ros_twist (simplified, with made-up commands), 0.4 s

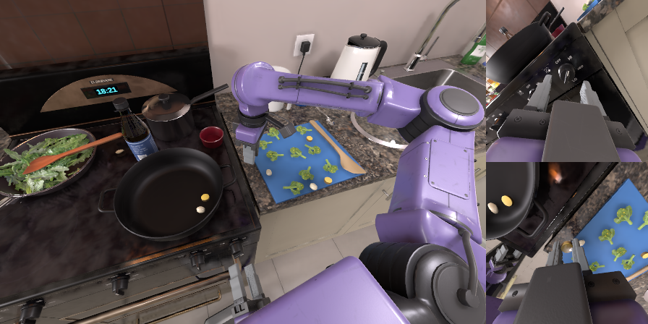R 451 -220 1022, 0 0 -100, 67 -74 0, 22. L 238 -90 848, 99 -17 0, -11 -63 -77, 56. Base. Head -26 50. Camera 119 -34 1445, 58 -28 -77, -44 -90 0

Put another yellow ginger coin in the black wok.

right_twist: {linear: {x: 0.039, y: 0.208, z: -0.041}, angular: {x: 0.00, y: 0.00, z: -0.42}}
right_gripper: {position: 0.020}
left_twist: {linear: {x: 0.000, y: 0.000, z: 0.000}, angular: {x: 0.00, y: 0.00, z: 0.00}}
left_gripper: {position: 0.056}
cmd_vel: {linear: {x: 0.000, y: 0.000}, angular: {z: 0.000}}
head: {pan: 0.00, tilt: 0.00}
